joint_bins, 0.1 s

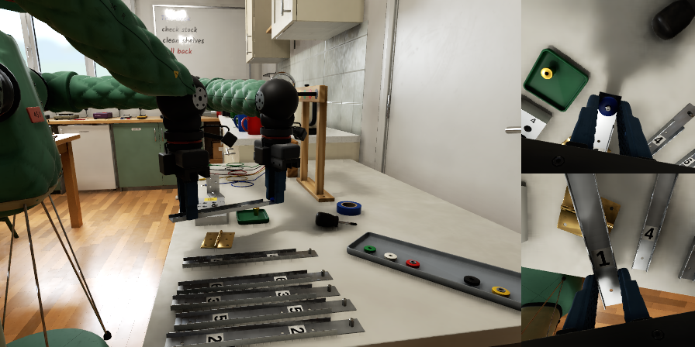R joints -5 119 -13 134 100 -57 27, 487 -486 84, 0 0 -100, 22 -98 0, 24. L joints 90 -17 -92 66 -89 89 -85, 684 -442 78, -1 3 -100, 22 -98 -3, 22. Torso joints 564. Camera 414 -1086 294, 34 91 -23, 94 -35 -1

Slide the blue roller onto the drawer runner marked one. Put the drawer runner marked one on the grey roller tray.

128 128 128 128 128 128 128 0 128 128 128 127 128 128 127 78 128
